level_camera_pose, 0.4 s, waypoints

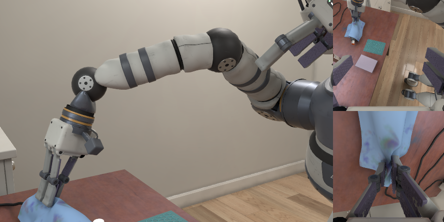R -232 306 677, -34 92 -19, -57 -36 -73, 10. L 177 44 580, -53 68 51, 66 -4 75, 120. Camera 1130, 0 20 98, 100 1 0
R442577419466592481443464427010 L544511395447568551566496575120

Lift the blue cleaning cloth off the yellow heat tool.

R442577419466592482442465426005
